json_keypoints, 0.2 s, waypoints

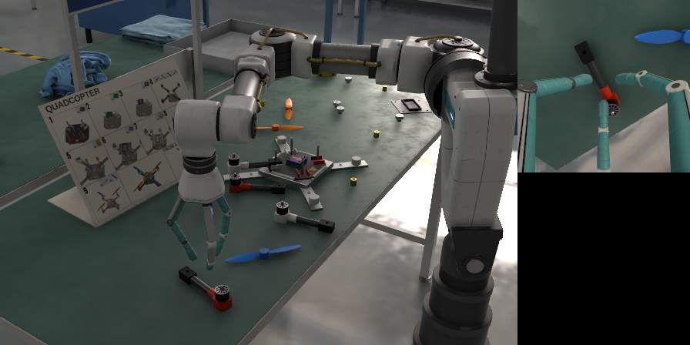R 521 96 79, 0 -1 -100, -100 8 0, 38, tips 0 -25 199, 22 13 199, -22 12 199. Base. Camera 287 1059 817, 12 -87 -49, -99 -13 0
{"arm": {"points": [521.9, 97.4, 198.7, 550.0, 93.8, 78.6, 492.7, 98.7, 78.8], "thumb": [0.0, -24.8, 199.1], "index": [21.9, 12.6, 199.3], "middle": [-22.3, 12.2, 199.3]}, "base": [0.0, 0.0, 0.000]}

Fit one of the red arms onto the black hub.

{"arm": {"points": [522.1, 103.3, 192.5, 550.6, 101.7, 72.4, 493.3, 105.2, 72.5], "thumb": [0.0, -24.5, 199.1], "index": [22.0, 12.8, 199.3], "middle": [-22.5, 12.7, 199.2]}}
